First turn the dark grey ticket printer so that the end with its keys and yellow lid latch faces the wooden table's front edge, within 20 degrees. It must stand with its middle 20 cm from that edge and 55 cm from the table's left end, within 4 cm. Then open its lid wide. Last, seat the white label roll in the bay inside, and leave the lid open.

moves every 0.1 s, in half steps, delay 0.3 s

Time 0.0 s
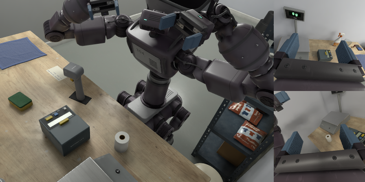C542 R478586451520507402405524482094e406643506 L533564384419508442442492581094e638610387

hold
L496502500500502502500
L490506499500506504500
L478514498501512508500
L466522498501516512500
L453530497502522518500
L445534498502528522500
L441538496503532524500
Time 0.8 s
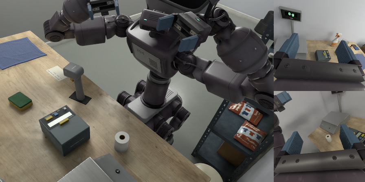C542 R478586451520507402405524482094e406643506 L529567383414504448448489585094e637613385

L441540496503532524500
L444546502502534522500
L449554508504536516500
L453566513505536510500
L460576518505536506500
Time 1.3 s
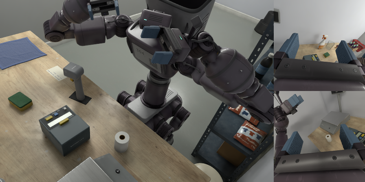C542 R478586452520507402405524482094e406643506 L514576383405487473476479595094e632626377

L464588524506538499500e504532500
L469596525507540493500
L476582521505532491500
L487556509503520494500
L492536505504512496500
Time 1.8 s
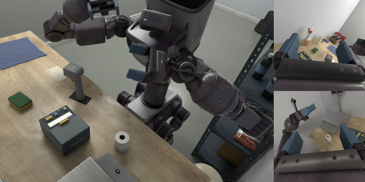C542 R478586451520507402405524482094e406643506 L503599388401486508511473596094e630635375

L494530501504508496500
L494534503503508494500
L494534503501510494500
L494534505501510494500
L490544501503512490500
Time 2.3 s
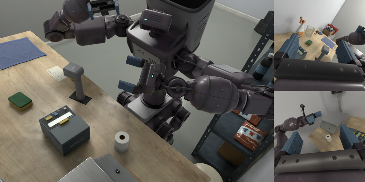C542 R478586451520507402405524482094e406643506 L502608388402489516519470594094e633618380

L483564496506514483500
L479574490508516481500
L472580485510516477500
L465578476509516473500
L453572473509514469500
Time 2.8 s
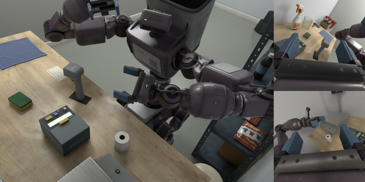C542 R477586451520507402405524482094e406643506 L499621387404499527526464590094e629618377

L445566474508512465500
L440558482506510463500
L440552488506508461500
L441548494504506461500
L443546496502502462500
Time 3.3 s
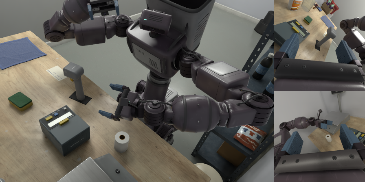C542 R478586451520507402405524482094e406643506 L485640381411524540523449583094e613617370

L448544500500500460500e419464495
L452544503498498460500
L452542505498496460500
L454542505498494460460
L458538504494492462460
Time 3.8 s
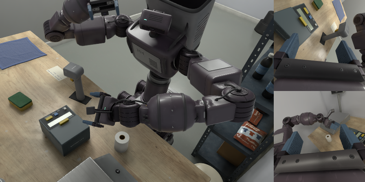C542 R478586451520507402405524482094e406643506 L473650380424549542508442581094e592609367

L464534504492488465460
L468526503489482469460
L472522503487478469500
L474518501485476471500
L476516501485476471500
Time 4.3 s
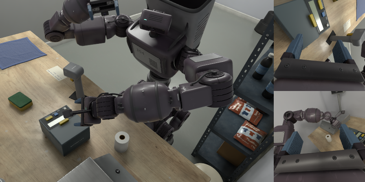C542 R478586451520507402405524482094e406643506 L462659381440573533482448583061e571597372

L478516502485476471500e432460543
L478516502485476471500e436476537
L478518502485476471500e437488533
L476518501485476471500e439496531
L476514505485476471500e439504529
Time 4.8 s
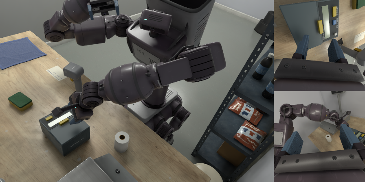C542 R478586452520507402405524482094e406643506 L456664382456589512453466582050e554586382

L478514504485476473500e440512525
L480516502485478475500e442512526
L482516502487480477500e450514523
L486508503490486483500e463514516
L492502503495492490500e479514506
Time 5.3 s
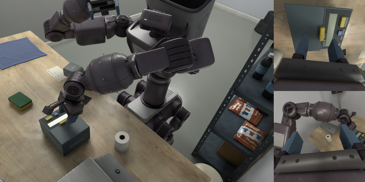C542 R478586451520507402405524482094e406643506 L450668382479597493432490572050e538587389

L498502500497496494500e488510501
hold
hold
hold
L500500500
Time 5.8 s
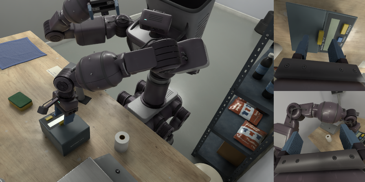C542 R477586451520507402405524482094e406643506 L449669382489599487426500567050e532590391

hold
hold
L500502498
L500500500
hold
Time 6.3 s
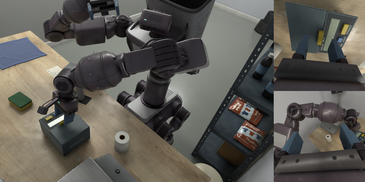C542 R477586451520507402405524482094e406643506 L448669382489599487426500567050e532590391

hold
hold
L498504500504500498486
L498506500507500493500
L496514500513500489500
L494518503517498486500
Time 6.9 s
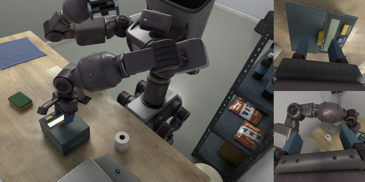C542 R478586452520507402405524482094e406643506 L448669382489599488426500567050e532590391

L494524503515498486500
L496524500509500491486
L498522500506500495500
L500516500502500498500
L500508500
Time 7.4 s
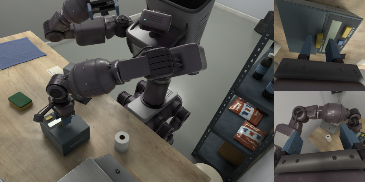C542 R478586451520507402405524482094e406643506 L447674383499600499426500567023e528598390

hold
hold
L502500498500500500478
hold
L500500500
hold
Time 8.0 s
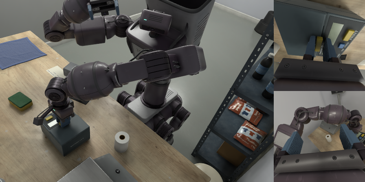C542 R478586452520507402405524482094e406643506 L447676383500600500426500567022e527599390

hold
hold
hold
hold
hold
hold
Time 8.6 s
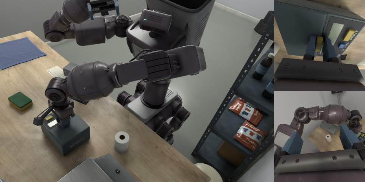C542 R478586451520507402405524482094e406643506 L447676382500600500426500567013e527599390

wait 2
L502500500500504500500
L506500499500512500500
L516500496500524500500
L524500495500532500500
L527500493500538500500
L530500495500540500500
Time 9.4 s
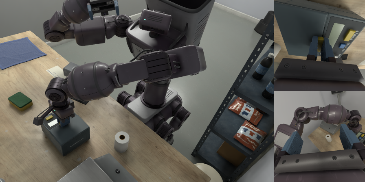C542 R477586452520507402405524482094e406643506 L448676382500600500430500572013e528599389

L528500495500540500500
L528498497500542498500
L524498501500542498500e519496490
L525498505500540498500e517494492
L525498509500542498500e519494492
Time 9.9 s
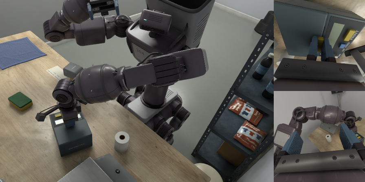C542 R478586452520507402405524482094e406643506 L455676382499600500458500591013e535599384

L523498512500542500500e519496490
L522498514500542500500
L520498514500542500500
L520498516500540500500
L518498520500542500500
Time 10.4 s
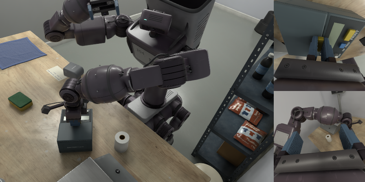C542 R477586451520507402405524482094e406643506 L460676384500600500491500600013e540598382

L519498524500540498500
L517500528500540498500
L517500530502540500500
L516498533500540500500e508494499
L514498533500538500500e504494502
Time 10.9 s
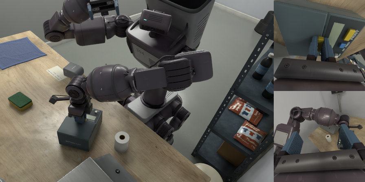C542 R477586451520507402405524482094e406643506 L464676389500600500526500597013e543598380

L512498535500538500500e500496502
L512498537502538500500e504498500
L512498533502534500500e502498500
L509498527502526500500
L506498517500516500500
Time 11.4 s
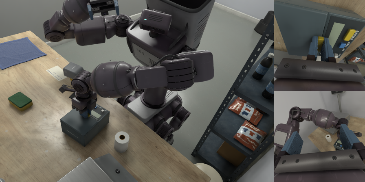C542 R478586451520507402405524482094e406643506 L467676398500600499558500582013e544597380

L503498510500508500500
hold
hold
hold
L502498502500500502524
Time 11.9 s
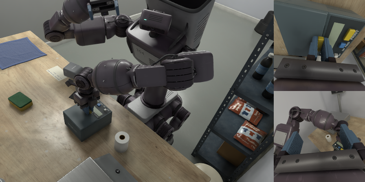C542 R477586451520507402405524482094e406643506 L468676402501600500569500573013e544597380

hold
L500498500500498500500
hold
hold
hold
L502496502500500500528
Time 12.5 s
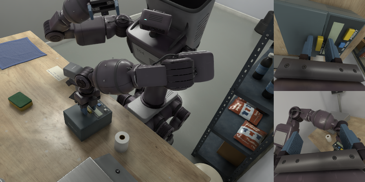C542 R478586452520507402405524482094e406643506 L468676402500600500568500573037e544596380

L507490505
L507490505500486500500
L504494502500464500500
L500498500500436500500
L500500500500412500500e498476514
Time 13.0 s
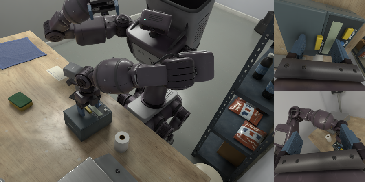C542 R478586452520507402405524482094e406643506 L469675402500600500566500575065e545596380

L500500500500398500500
L500498500498392500500
L500500500498392500500e490470523
L500500500500392500500
L500500500500402500500
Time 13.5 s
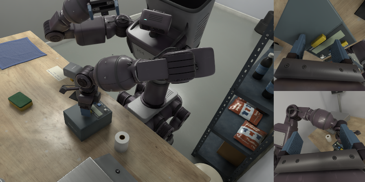C542 R478586452520507402405524482094e406643506 L469675402500600500497500600065e544591384

L500498500500418500500
L500500500500444500500e490482519
L500500500500474500500
hold
L502500500500500500500
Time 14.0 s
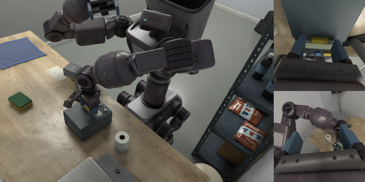C542 R478586452520507402405524482094e406643506 L469675403500600500427500568065e542585389

hold
hold
hold
hold
L500498500
hold
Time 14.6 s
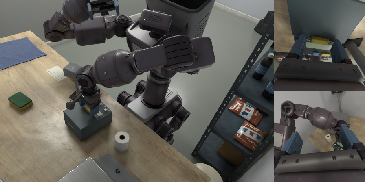C542 R478586452520507402405524482094e406643506 L470675403500600500426500567065e542584389

hold
hold
L500502502494500505500e504500498
L502504502491502509500e504498500
L502508504485502514500e508498497
L502510504482502518493e508496499
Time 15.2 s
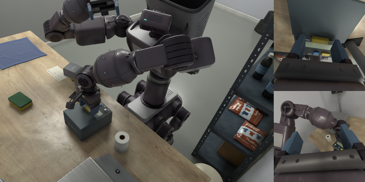C542 R478586451520507402405524482094e406643506 L469675403499600499426500567065e542584389

L501514506486502516500e506502495
L500512502491502509500e500506496
L500508500e499508494
L498504500498500502493e502504496
L500504500500500500500e498502500
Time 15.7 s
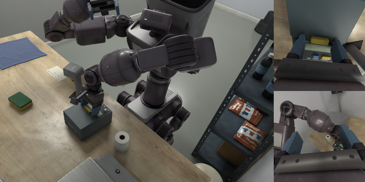C542 R478586452520507402405524482094e406643506 L470677404487598487427500569059e543584389

L500504500500500500493e498502500
hold
L500504498500500500493
hold
L498504500502500498493
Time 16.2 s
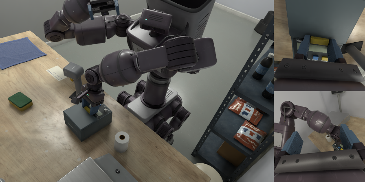C542 R478586452520507402405524482094e407643506 L470677404486598486427500569045e544584388

hold
hold
L498504500500500500504
hold
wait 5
L498502500493500507500e504502496
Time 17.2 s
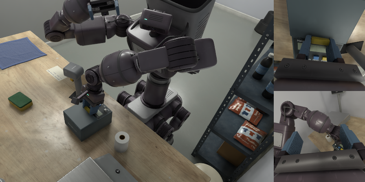C542 R478586452520507402405524482094e407643506 L470677403487598486427500569040e544584388

L496502500487500513500e507502493
L496500500482500518500e505506493
L496498500480500520500e507508491
L496498498478500522500
L496498498478500520500
L496494500486500516500
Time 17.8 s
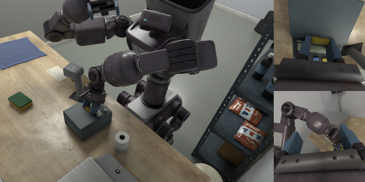C542 R478586452520507402405524482094e406643506 L470677403478595477428500569040e546585386

L498492500489500509500
L498484500496500504500
L496478500
L496480498500500500500
hold
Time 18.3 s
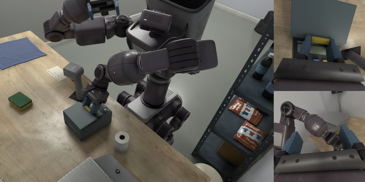C542 R477586451520507402405524482094e406643506 L470676403469589467428500569040e546584387

hold
L500500500
L500496500498498502507
L498484498
L493472495502498498500
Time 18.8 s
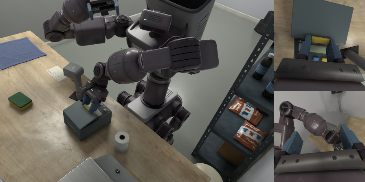C542 R477586451520507402405524482094e406643506 L469673403469590468428500569040e547583387

L487458487504500498500
L482452482506500495500e513486505
L475450475506500495500
L469454469506500495500
L466464465505500493500
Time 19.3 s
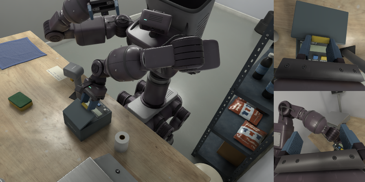C542 R478586451520507402405524482094e406643506 L467666400472591471428500569040e549581387

L464470466505500493500
L466478465
L471486471500500500516
L480492478
L484496484496500504500
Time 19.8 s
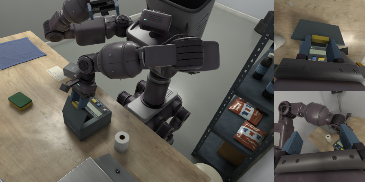C542 R478586451520507402405524482094e406643506 L459657392477594476428500569040e548583387

L489498489491500507500
L491500491487500511500
L491504489484500516500
L488504485482500520500e499484512
L486508481478500520500e493488513
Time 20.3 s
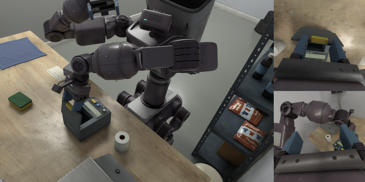C542 R478586452520507402405524482094e406643506 L455656388473592472428500569056e547584387

L482512480476500523500e494506499
L480516478478500520500e492526485
L482520480484500518500e489526487
L489520487491500509500e491516493
L496512496
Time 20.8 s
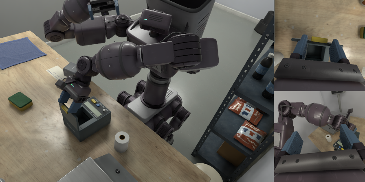C542 R478586452520507402405524482094e406644506 L451655384457578455428500569056e546583388

hold
hold
L509498507500500500538
L519498512
L542494516
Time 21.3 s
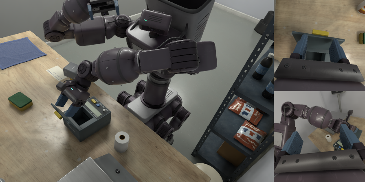C542 R478586452520507402405524482094e406643506 L450657382454574452427500569056e545585387

L564492513
L587496505
L602502493500498500500e592510462
L611506482e604516461
L612510478e611520464
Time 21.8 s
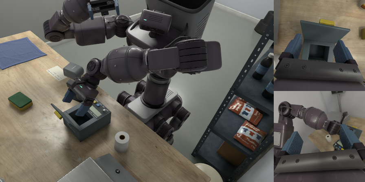C542 R478586452520507402405524482094e406643506 L462656385454574451428500569094e555582384

L611518480e615536466
L609530484e611546468
L607542486e604546477
L602546491e595540488
L590546496e584538493
